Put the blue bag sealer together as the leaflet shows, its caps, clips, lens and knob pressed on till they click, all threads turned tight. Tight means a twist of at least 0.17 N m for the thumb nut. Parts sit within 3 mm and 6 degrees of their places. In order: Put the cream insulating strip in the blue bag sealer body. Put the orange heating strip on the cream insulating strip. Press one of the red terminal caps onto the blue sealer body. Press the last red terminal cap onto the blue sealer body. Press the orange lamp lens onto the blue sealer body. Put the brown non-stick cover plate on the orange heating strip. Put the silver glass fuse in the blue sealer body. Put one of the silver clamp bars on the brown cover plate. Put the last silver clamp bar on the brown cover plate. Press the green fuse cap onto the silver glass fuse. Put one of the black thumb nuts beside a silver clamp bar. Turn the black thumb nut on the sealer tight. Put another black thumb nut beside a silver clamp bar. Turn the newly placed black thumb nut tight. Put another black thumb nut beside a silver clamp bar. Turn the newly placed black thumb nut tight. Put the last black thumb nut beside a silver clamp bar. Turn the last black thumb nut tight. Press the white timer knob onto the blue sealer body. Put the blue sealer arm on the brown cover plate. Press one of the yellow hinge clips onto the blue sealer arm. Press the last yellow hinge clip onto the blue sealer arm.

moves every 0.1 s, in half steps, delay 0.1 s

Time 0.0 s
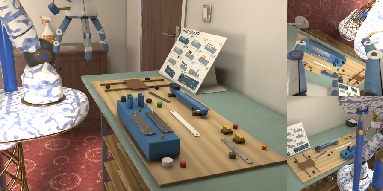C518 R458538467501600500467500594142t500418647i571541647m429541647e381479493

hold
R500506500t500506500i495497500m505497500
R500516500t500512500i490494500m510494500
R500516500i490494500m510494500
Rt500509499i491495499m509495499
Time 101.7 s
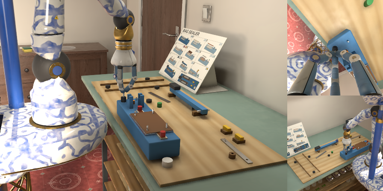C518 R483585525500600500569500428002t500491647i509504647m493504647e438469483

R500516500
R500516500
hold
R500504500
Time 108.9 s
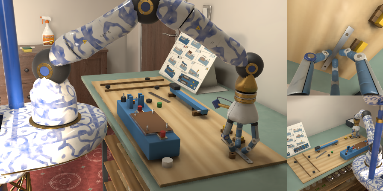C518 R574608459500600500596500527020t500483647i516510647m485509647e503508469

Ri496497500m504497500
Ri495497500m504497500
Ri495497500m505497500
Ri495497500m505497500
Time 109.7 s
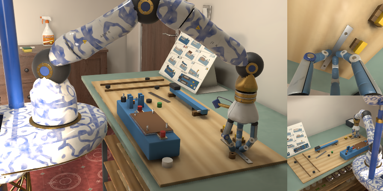C518 R574608459500600500596500527009t500481647i508505647m493505647e503508469

Rt500508497i493495495m507495495
Rt500509497i492495495m508494495
Ri491494495m509494495
Rt500507497i490493494m510493494
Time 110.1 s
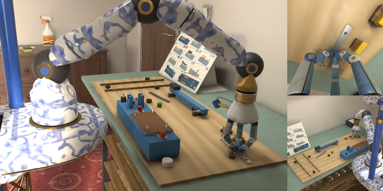C518 R574608459500600500596500527004t500485646i506505647m494505647e503508469

Rt500508497i489493493m511493493
Rt500508496i488492492m512492492
R500496500t500509496m513491491
R498486500t500510495i487491490m514491490
R496468501t500511495i486491490m515490490
R490454503
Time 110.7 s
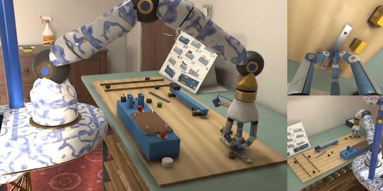C518 R574605459500600500596500527003t500484646i506504646m494504646e502506469

R475442510
R454436515500498500500
R430438522
R413448526500498502500
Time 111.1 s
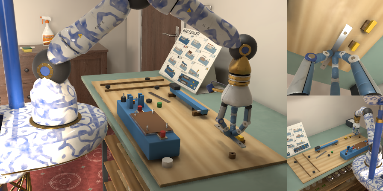C518 R565593462501600500596499528003t500484647i506504646m495503646e492494471

R403462530500498502500
R397470530500496502500
R396476533
R396480533500498502500
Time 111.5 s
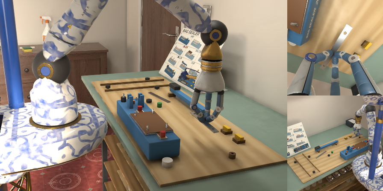C518 R545586469501600500595499530003t500484647i506503646m495503646e475481475

R397484532500498502500
R401486530
R413492526501498504500
R428496522501498504500
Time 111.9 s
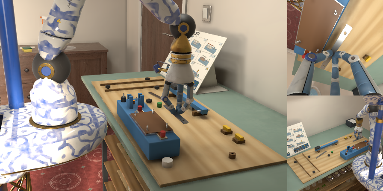C518 R525584475501600500595499531003t500484647i506503646m495503646e459473477

R450502515
R469506510
R486506504
hold
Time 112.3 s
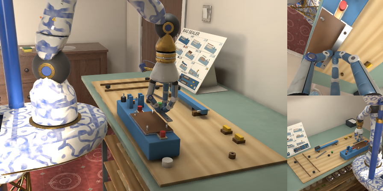C518 R517585477500600500595500532003t500484647i506503646m495503646e453471477

R498500500
hold
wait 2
R500506498502500500500
R500514498504500501500
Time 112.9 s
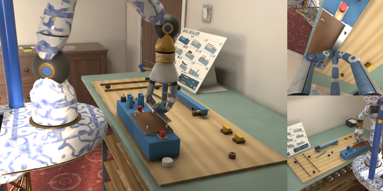C518 R517585477500600500595500532003t500484647i506503646m495503646e454471477

R500516498
R502516500
R500518500
R500518500
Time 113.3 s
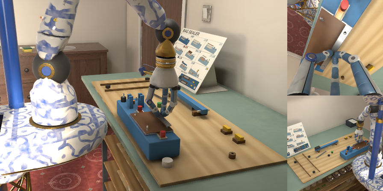C518 R517589477499600502595500532003t500484647i506503646m495503646e457472477

R500510500
R500504500
hold
hold
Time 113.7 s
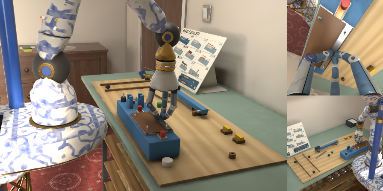C518 R517591477499600502595500532003t500484647i506503646m495503646e458473477

hold
Rt500510495i489493492m512493492
Rt500503498i499499497m501499497
Rt500494500i512506500m488506500
Rt500491500i516509501m484509501
Rt500490501
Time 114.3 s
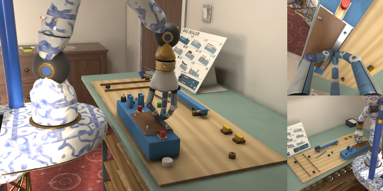C518 R517591477499600502595500532011t500482646i510505645m490505645e458473477

Rt500495500
hold
hold
hold
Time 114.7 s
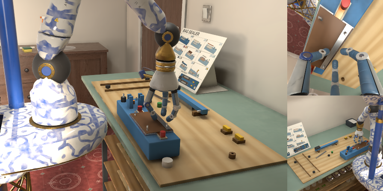C518 R517590477499600502595500532034t500475646i522512647m479512647e458473477

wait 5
R500488500
R500476500
R500460500
R500452500
R500448500498500500500
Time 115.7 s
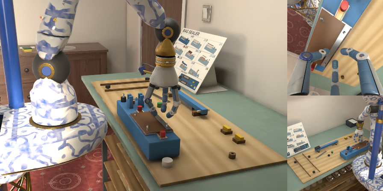C518 R517585477499600502595500532034t500475646i522512647m479512647e453471477

R500450500
R500466500498500498500
hold
hold
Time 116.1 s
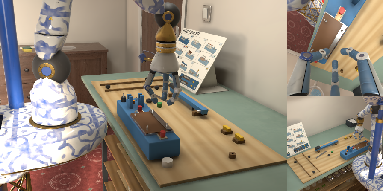C518 R517576477500600500595499532034t500475646i522512647m479512647e448470477

hold
B500502500
B500508500
B500516500
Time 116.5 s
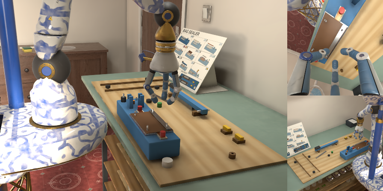C518 R517576477500600500595500532034t500475646i522512647m479512647e448470478

B500525500
B500533500
B500540500
B500546500
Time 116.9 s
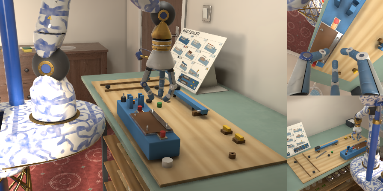C518 R513576488500600501595500532034t500475646i522512647m479512647e443470490

B500550500
B500552500
B500553501
B500552501
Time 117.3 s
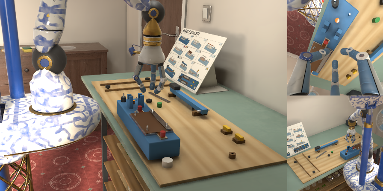C518 R506576508500600500595500532034t500475646i522512647m479512647e436470511

B499549500
B499545500
B500539500
B500532500
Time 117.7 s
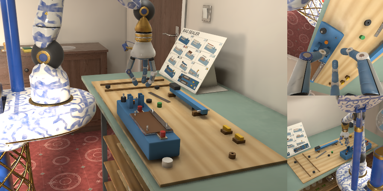C518 R499576526500600500595500532034t500475646i522512647m479512647e430470528

B500524500
B500515500
hold
hold
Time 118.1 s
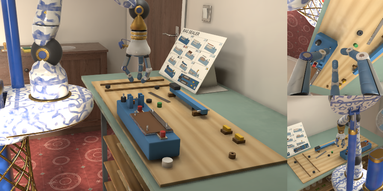C518 R496576535500600500595500532034t500475646i522512647m479512647e427470535

hold
hold
hold
hold
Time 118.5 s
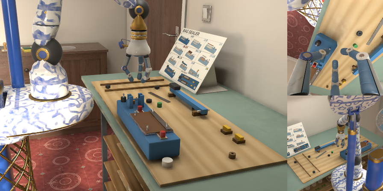C518 R496576535500600500595500532034t500475646i522512647m479512647e427470535

R503486506
R509478519500498500500
R525496549500492500500
R541526579500488500500
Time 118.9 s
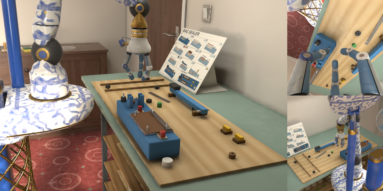C518 R498574537500600500594499533034t500475646i522512647m479512647e429470535

R554548599500484500500
R558558609500484500500
R556562611500484500500
R556564611502484498500
